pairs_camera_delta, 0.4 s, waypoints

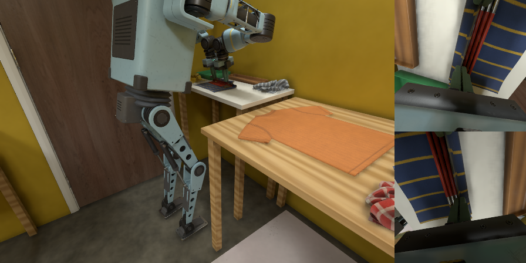R 176 -317 1245, 22 82 52, 82 -44 36, 2. L 112 -364 1346, 21 83 52, -83 43 -36, 2. Base. Camera 1127, -6 -89 -44

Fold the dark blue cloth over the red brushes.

R: position x=-17 y=+18 z=-5 rotation rx=+1.8 ry=+1.7 rz=-2.8 grip=+1 | L: position x=-18 y=+18 z=-4 rotation rx=+1.9 ry=+1.3 rz=-2.8 grip=+1 | base forward=+0 left=+0 turn_left=+0.0
